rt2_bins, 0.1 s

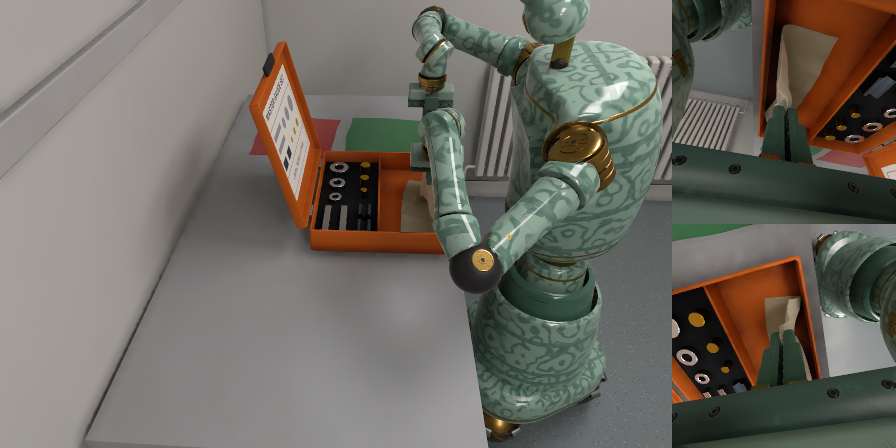R 380 -103 180, 0 0 -100, -100 -1 0, 2. L 373 112 165, 0 -47 -88, 100 0 0, 2. Base. Camera 473 1160 861, 10 -78 -62, -99 -10 -2

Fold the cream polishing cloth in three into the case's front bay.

0 128 128 129 128 128 128 255 129 128 129 128 128 128 255 128 128 128
